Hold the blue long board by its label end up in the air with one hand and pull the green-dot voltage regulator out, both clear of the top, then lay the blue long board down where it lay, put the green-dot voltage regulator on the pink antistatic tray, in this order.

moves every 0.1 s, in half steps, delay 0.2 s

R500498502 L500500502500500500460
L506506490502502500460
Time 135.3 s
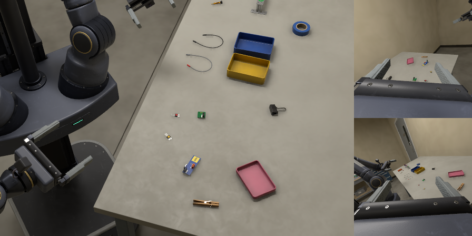C550 R431745437568507573569529433110e341706443 L478752560539507408413536466110e403694592

L514514470506508502460
R498500500 L524524450510512506500
L535534436514516508500
L539538426516518508460
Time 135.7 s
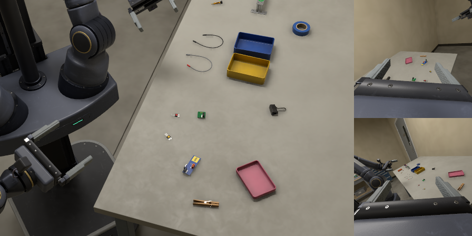C550 R431745437568507573569529433110e341706443 L481755554533512407411535472097e409693593

L541542420518520508460
L541544420520520508472
L543544416520520508500
L541546416520520508500
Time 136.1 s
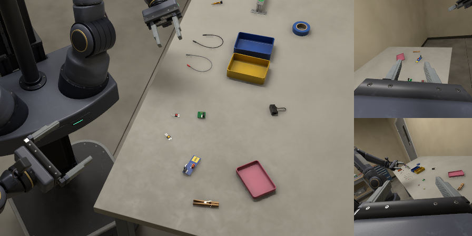C550 R431745437568507573568529433110e341706443 L490764537518526405406532491041e429689591

L539546418520520508500
L539546416520522508500
L535546418520522508500
R498498502 L531548418520522508500
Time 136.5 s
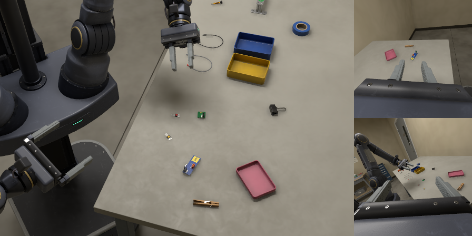C550 R432745437568507573568529433110e341706443 L499774519500541409404525511041e454686568

L527548418520524510500
L525548418520524510500
L523550418520524510500
L519552418520522508500
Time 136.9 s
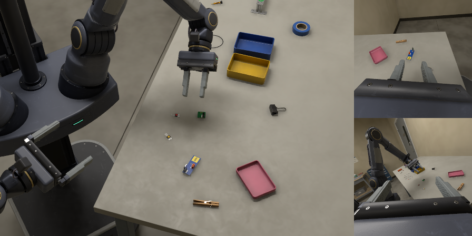C550 R432745437568507573568529433110e341706443 L506785500480554418406514532041e468693541

L517556420520522508500e531558406
L509556430516518506500e527558418
L498558440512512504500e523552434
L494552458506506502500e516540456
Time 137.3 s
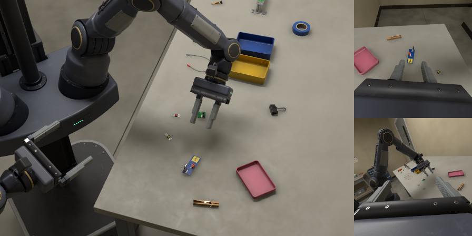C550 R432745437568507573568529433110e341706443 L509798483463563431413502549041e476705521

L490546472e512532470
L490530486
L494512496
hold
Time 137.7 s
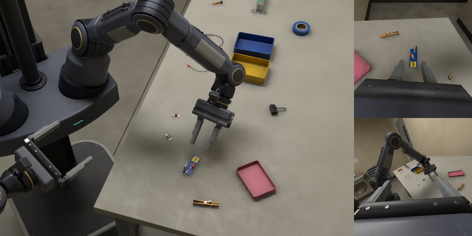C550 R432745437568507573568529433110e341706443 L508807476461564434414500551041e478711514

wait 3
L498496502
hold
L498496502
hold
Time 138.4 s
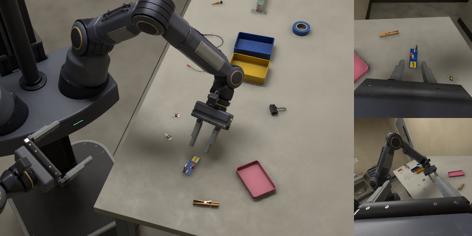C550 R432745437568507573569529433110e341706443 L508808476461564434414500551041e478711514

hold
L498500502
L494512496
L490524490
L488530488
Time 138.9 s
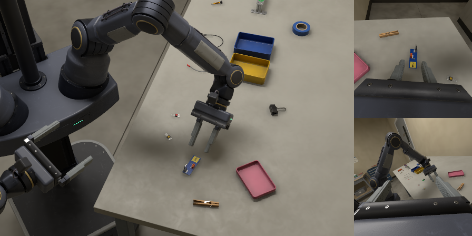C550 R432745437568507573569529433110e341706443 L508808476461564434414500551041e478712514

L488530488
L490526490
L492518492
L496508496
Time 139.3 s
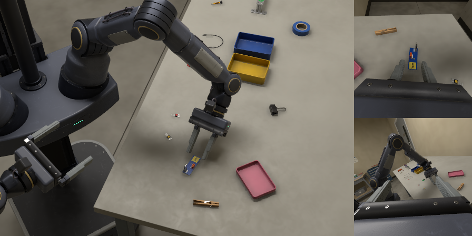C550 R432745437568507573568529433110e341706443 L505814473461564434414500551041e480715511

hold
hold
hold
R514506508500504504460 L498502500500500500460
R532514516498510508460
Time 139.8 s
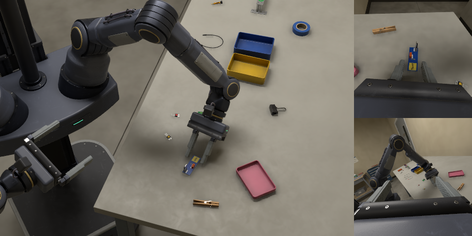C550 R432745437568507573569529433110e341706443 L505816472461564434414500551041e480716511

R544520524498514512460
R552524526498516516460
R560528528498518518460
R568530533496520520460
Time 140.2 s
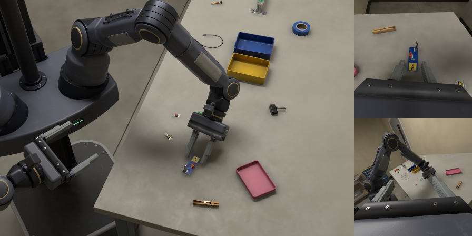C550 R439749441573512568561533428080e343703445 L505816472461564434414500551030e480716511

R570532533496522520467
R568532533496522520500 L498498500
R568532535498522520500 L500484502
R568532535498522520500 L504462506
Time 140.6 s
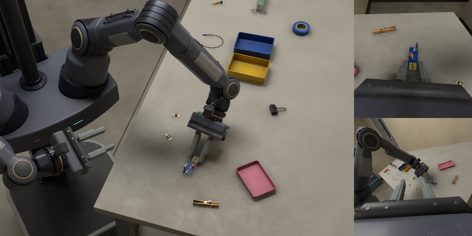C550 R454756447579525556544539419026e350701449 L505816472461564434414500551024e480716511

R568532535496522520500 L508442512500500496500e476464516
R568532535496522520500 L512432514500498488500e466454520
R568532533496522520500 L516438516500496474500
R568532533496522520500 L522450516500496460500
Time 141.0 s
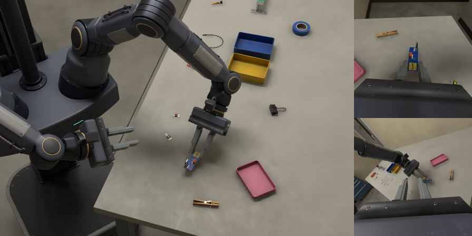C550 R469763455582538542525543413026e359699453 L507807474463565434414502551024e475708514

R568532535496522520500 L524462516500496452500
R568534535498522520500 L522468516500496450500
R566534531498520518500 L520474514500494452500
R566536531496520518500 L522476512500494452500
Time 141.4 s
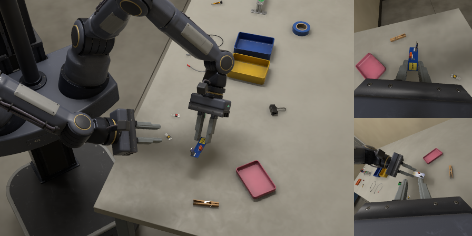C550 R485770462581552528504543410026e374699461 L512797477486573433417528548024e465696523

R564534529496518516500 L520478512500494452500e466472538
R562534526498514512500 L520476514500494452500
R550534518498510508500 L518478512500496456500
R542532512 L516478510500496458500
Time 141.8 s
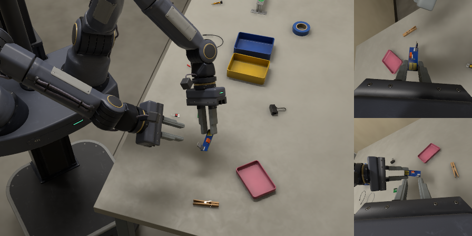C550 R499778468576562517487541410026e391702476 L516792480516573433430556545024e457689533

R532526508 L512482508500496466500
R524520504 L508486508500496474500
R512510502 L504490506500498484500
hold
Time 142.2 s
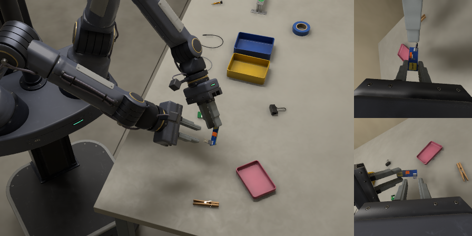C550 R508785471575565514483540410026e399708479 L520789482537566434447573543024e454687538

hold
hold
hold
L496498500
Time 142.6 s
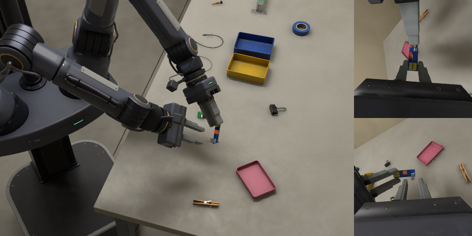C550 R509786471575564514483540410026e400708479 L521788482541564435450575543024e454687538

R494496502
L496498500
L496498500
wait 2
R506508502
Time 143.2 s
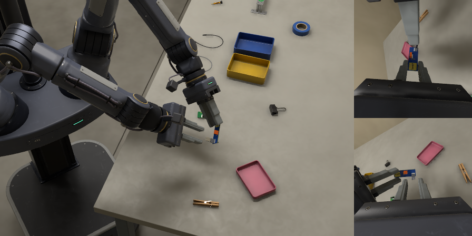C550 R509786471575564514483540410026e399708479 L521788482541564435450575543024e454687538

R516516502500500502500
R520520504
R520518506
R518514504
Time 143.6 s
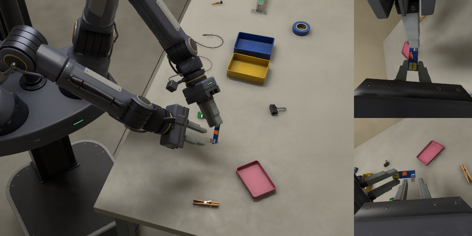C550 R512789471575565514483539410026e403711480 L521788482541564435450575543024e454687538

R512510502
R504504502
hold
hold
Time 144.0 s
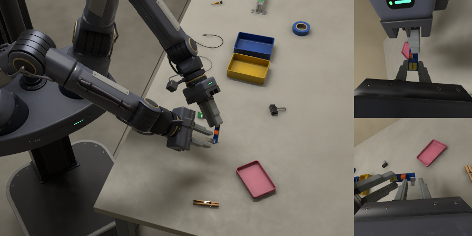C550 R515792472575565514483539410026e406714481 L521788482541564435450575543024e454687538

hold
R498498502500500500474
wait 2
R496498500
hold
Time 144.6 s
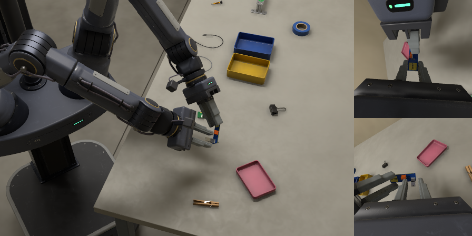C550 R516792472575565514483539410016e406714481 L521788482541564435450575543024e454687538

hold
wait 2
L498498500500500500510
L498498500500500500507
hold
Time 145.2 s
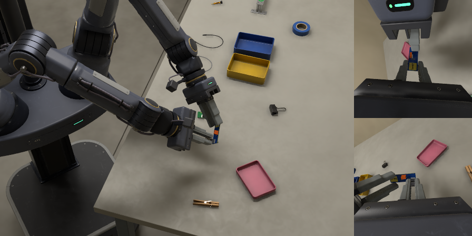C550 R515792472575565514482539410009e406714481 L520788482540564435450575543024e454687538

hold
hold
hold
L498498500498504502500
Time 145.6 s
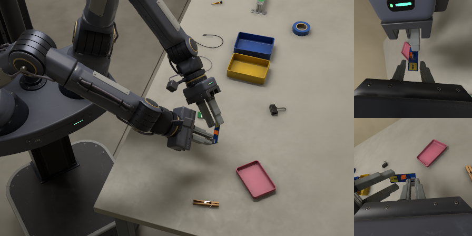C550 R515792472575565514482539410009e406714481 L521788482540564435450575543031e454687538

L502502496492512506500
L504504496490514506500
hold
hold
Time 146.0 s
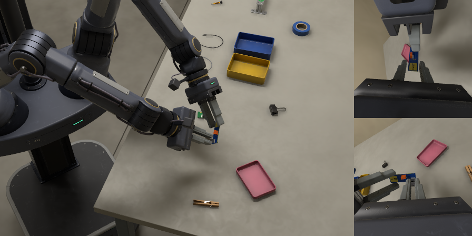C550 R515792472575565514482539410009e406714481 L522789482534562430450576543031e458688537

hold
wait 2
L498498502500500500469
hold
L498498500
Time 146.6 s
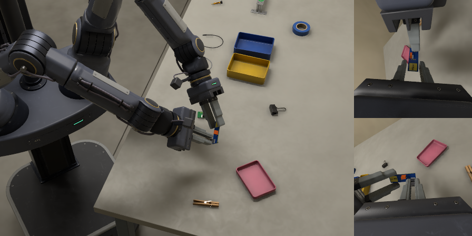C550 R515792472575565514483539410009e406714481 L521789482533562429450576543031e458689537

hold
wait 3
R494496502 L496498500500500500500
R490494500
R486490500
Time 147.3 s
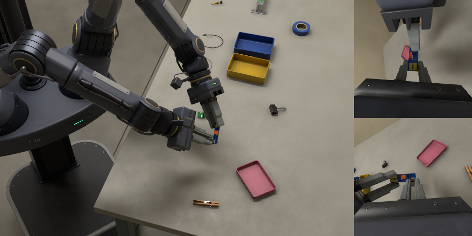C550 R515792472575565514482539410009e405714481 L521789482533562429450575543024e458689537

R484488500
R482486502
R478484502
R474484498
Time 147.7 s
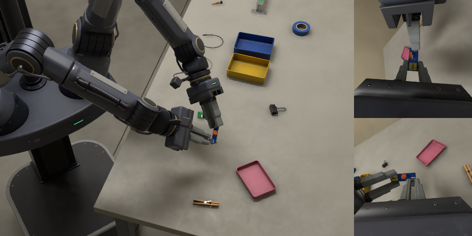C550 R513791472575565514482539410009e403712480 L521789481532562428450575543024e458689537

R474486498
R476484498
R482488500
R490494500
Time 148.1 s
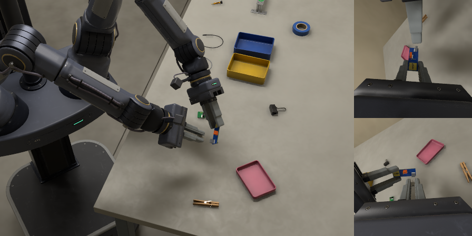C550 R508787472575565514483539410009e399708479 L521789481533562429450575543024e458689536

hold
hold
R478490492 L492504498502500510500
R460484486 L486512496502502522500
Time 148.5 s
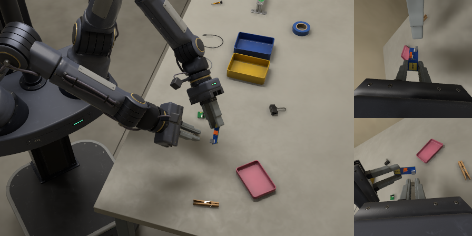C550 R507786471575565514483539410009e398707479 L521789481533562429450575543024e458689536

R456480484 L480516492502502532500
R464484488 L476520490504502538500
R478490494 L474524490504504544500
L470526490504504550500e524530446
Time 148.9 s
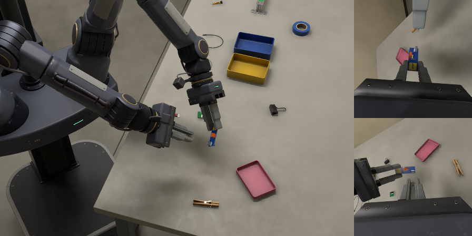C550 R500783469575565514483539410009e391702476 L519792480521568430438565544024e460690533

R498500502 L468526488506504552500
L468526488506504552500
L468526488506502554500
R498498500 L470528488504502550500
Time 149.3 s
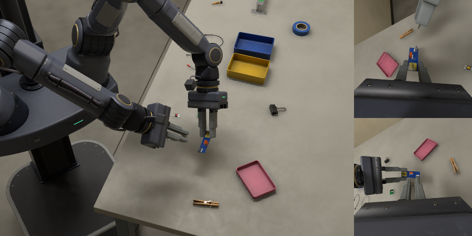C550 R499783468575565514483539410009e391702476 L513798477492573432420537548024e466698522

L470536486502502542500
L474546484502502534500
L480550486502502520500
L486548488e520540470
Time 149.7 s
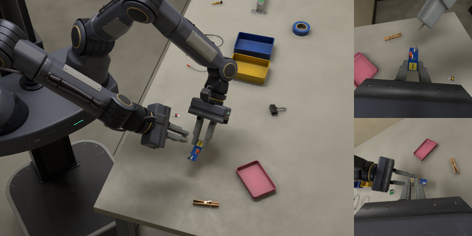C550 R499783468575565514482539410009e391702476 L507806474466568434414506550024e476709515

L492534492
L494522494
hold
L498502500
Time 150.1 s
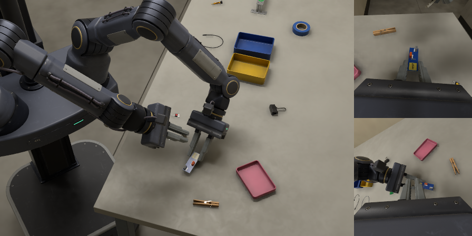C550 R499783468575565514483539410009e391702476 L505815472462566435414500551024e479715510

hold
hold
L498498502500500500513
hold
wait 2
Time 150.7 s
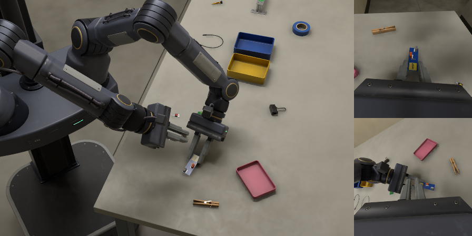C550 R499783468575565514483539410009e391702476 L505816471462566435414500551024e479715510

hold
hold
R500500500 L498494502
R518506496494500498500 L504478510
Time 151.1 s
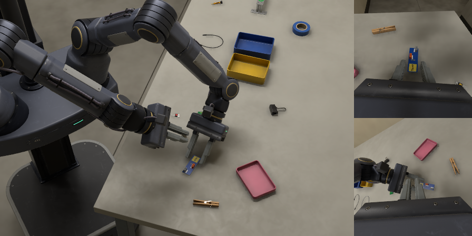C550 R499783468575565514483539410009e391702476 L505816472462566435414500551037e479715510

R540516490486500496500 L510456522
R562524484478500494500 L516438542
R576528481474502492500 L516432558
R586534479470500490500 L515430574e488462544
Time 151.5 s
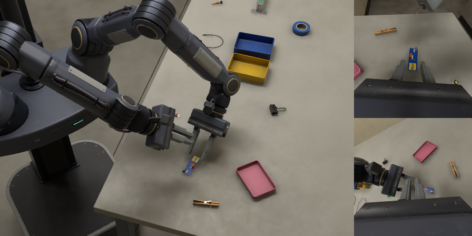C550 R505786466575565510483534407009e398707478 L506810475462566435414500551037e478710515

R588536479470500490500 L511438580
R590538477470502490500 L507448572
R588540479472502492500 L506458560
R576544483478500494500 L502476536
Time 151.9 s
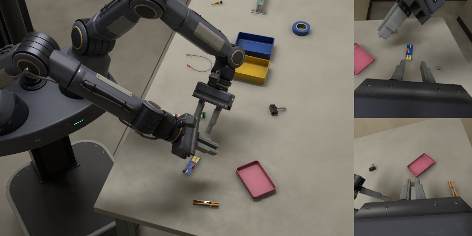C550 R524794462579561497485514402009e413723484 L510796491462566435414501551037e475702525

R560544486484500494500
R540542490 L496498500
R524536496
R510516498500500498500
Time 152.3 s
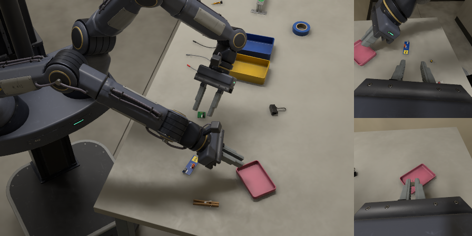C550 R540804458581557488485500401009e423745489 L511792497462566435414500551037e475700528

hold
hold
hold
R504508500500500498500
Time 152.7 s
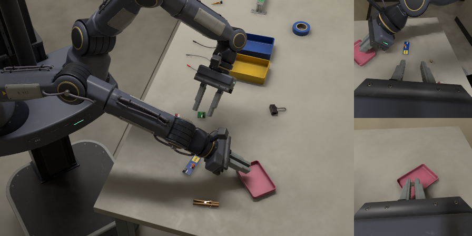C550 R543807458582556488485500401009e424749489 L511792497462566435414500551037e475700528

R512520498498500496500
R516526496498500496500
R516522496500500496500
R512518498
